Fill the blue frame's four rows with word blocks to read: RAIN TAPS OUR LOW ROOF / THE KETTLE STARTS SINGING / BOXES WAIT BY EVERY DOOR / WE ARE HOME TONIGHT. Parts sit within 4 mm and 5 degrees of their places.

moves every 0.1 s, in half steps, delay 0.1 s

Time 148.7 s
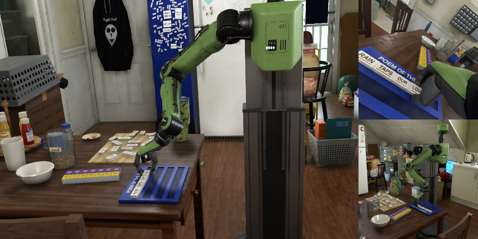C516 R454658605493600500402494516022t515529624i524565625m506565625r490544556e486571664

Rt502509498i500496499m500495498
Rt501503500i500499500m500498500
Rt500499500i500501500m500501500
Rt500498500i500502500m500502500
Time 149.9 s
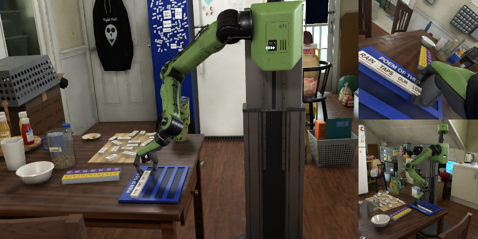C516 R454658605494600499402494516028t514526624i524568625m506568626r490544556e486571664

hold
hold
R500496500
R500490500
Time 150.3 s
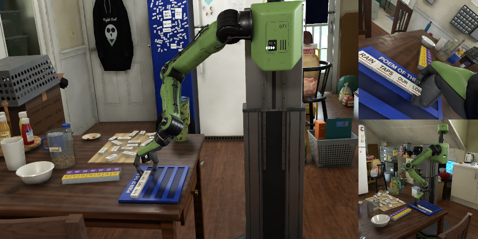C516 R454658605494600500402494516029t514525624i524568625m506568626r490544556e486571664

R500478500500500503500
R500468500500500506500t500500501r500499502
R500456500499500507500m500501500r500499505
R501446499498500511500i500501500r500499505
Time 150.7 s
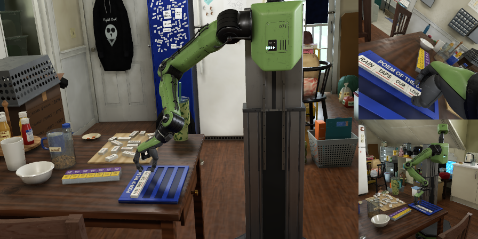C516 R454654605490600499402491516030t514524624i524568625m506568626r490543557e484568664

R497422495501500517500r500499505
R492402488503500524500t501500500r500499505
R490390478502498528500r500498504
R483398471499496528500r500499503
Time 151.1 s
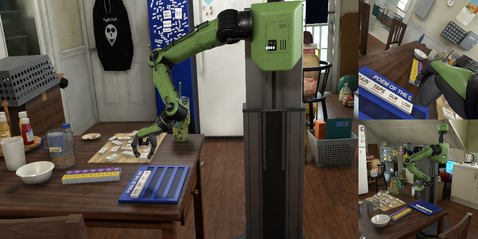C516 R453637604477597499404477516030t515524625i524569625m506569626r490541564e475556661

R458434463497492524500
R428478457495488514500
R409522467496488504500
R403548483497490495500
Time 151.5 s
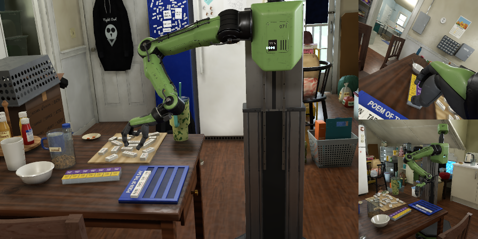C516 R442626596464593495407464510030t515524625i524569625m506569626r490541566e466544650

R404560502497492489500
R406562515497492489500
R408558531498492487500
R410554546498492487500
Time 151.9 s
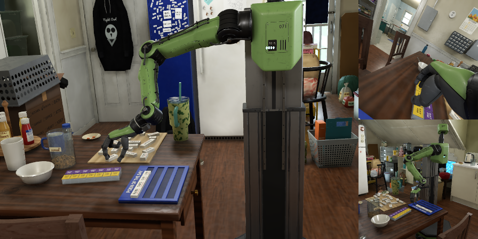C516 R423638596471595491404471506030t515524625i524569625m506569626r490541566e467547651

R414544563498492487500
R421536577498492487500
R427522588499494489500
R434512594499496489500
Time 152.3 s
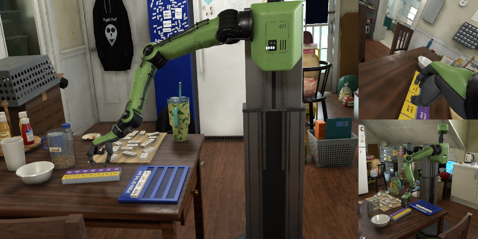C516 R406647609480597488402480500030t515524625i524569625m506569626r490541566e469550653

R442500598501496490500
R447492601501496490500
R458484604501496487500
R469482609502496486500
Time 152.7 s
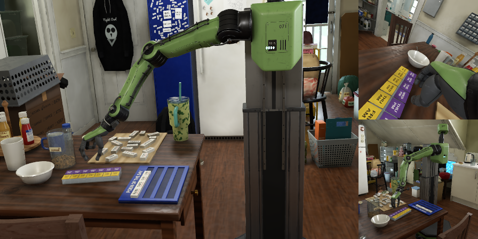C516 R394647630488599488401488497030t515524625i524569625m506569626r490541566e469548655

R482478610502494483500
R496476609502492483500
R512476610502492480500
R526476609500490479500
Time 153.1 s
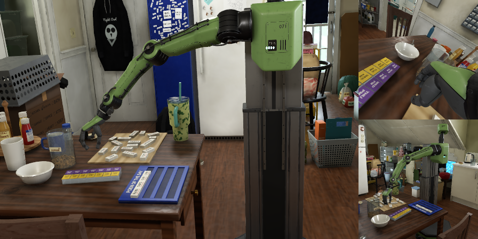C516 R392642655503599489400502492030t515524625i524569625m506569626r490541566e470547659

R540476605499488477500
R548476597497488479500
R548482578498490482500
R540488554498492487500
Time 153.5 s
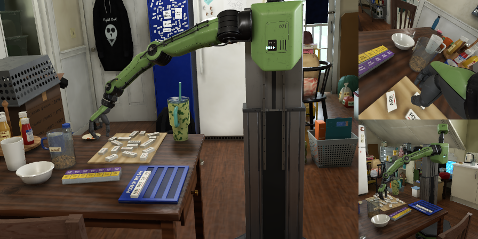C516 R400637673516598489402514485030t515524625i524569625m506569626r490541566e473548664

R524494527
R510498509500498497500
hold
hold
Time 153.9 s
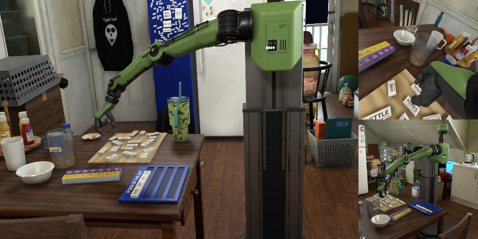C516 R405636679521597489403518482030t515524625i524569625m506569626r490541566e475550666

R500498500
R500488500e500488500
R500472500e500472500
R501456499e500458500
R501452499e500454500
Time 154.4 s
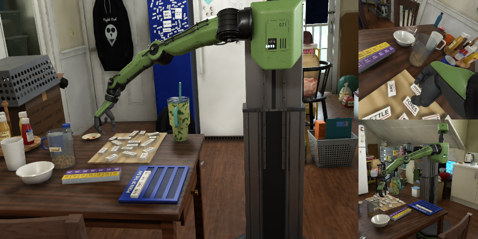C516 R404634679521597489403519482030t515524625i524569625m506569626r490541566e475547666

R501460499e500460500
R501476499e500476500
hold
hold
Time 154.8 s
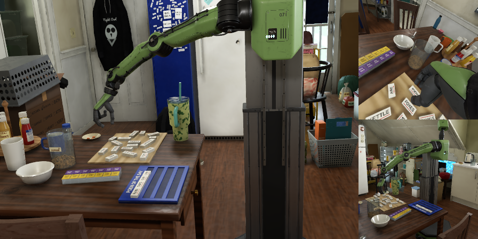C516 R405626679521597489403518482030t515524625i524569625m506569626r490541566e475539666

hold
B497500495
B489500484
B478501467
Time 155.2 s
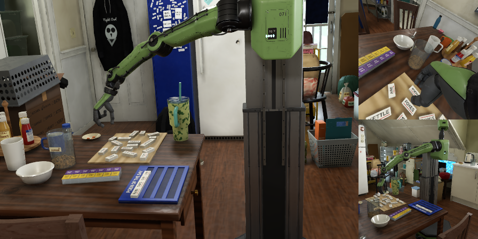C516 R405626679521597489403519482030t515524625i524569625m506569626r490541566e475539667

R504500511 B468501450
B460502437
B454503430
R503498502 B451503425
